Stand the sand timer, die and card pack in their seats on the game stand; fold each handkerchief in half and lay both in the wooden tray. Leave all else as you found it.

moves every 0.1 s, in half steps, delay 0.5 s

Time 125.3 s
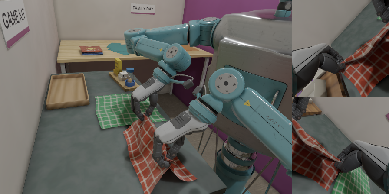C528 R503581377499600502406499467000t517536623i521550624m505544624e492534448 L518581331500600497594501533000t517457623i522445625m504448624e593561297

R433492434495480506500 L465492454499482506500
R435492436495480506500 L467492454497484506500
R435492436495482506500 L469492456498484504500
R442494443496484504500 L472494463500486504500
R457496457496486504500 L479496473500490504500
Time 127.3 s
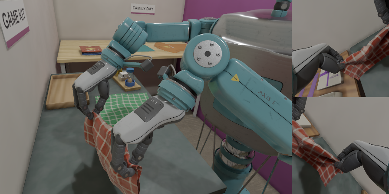C528 R467566353493600495419491443000t517536623i521550624m505544624e488528445 L495566313492600495582509557000t517457622i522445625m504448624e579550304

B494435478
B493433477
B493432477
B493433477
B494435477
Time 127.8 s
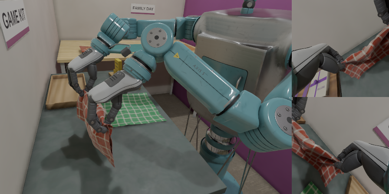C528 R451566387493600496415491448000t517536623i521550624m505544624e477528479 L476566345492600496585509551000t517457623i522445625m504448624e557550333

B494438478
B494442480
B495447482
B496454484
B497461487
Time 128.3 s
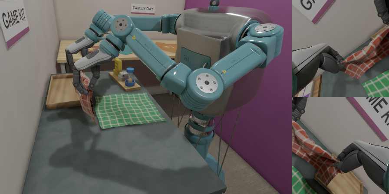C528 R432566435492600496411491456000t517536623i521550624m505544624e466528525 L453566391492600496590509544000t517457623i522445625m504448624e533550372

B497469489
B498477492
B499486495
hold
hold
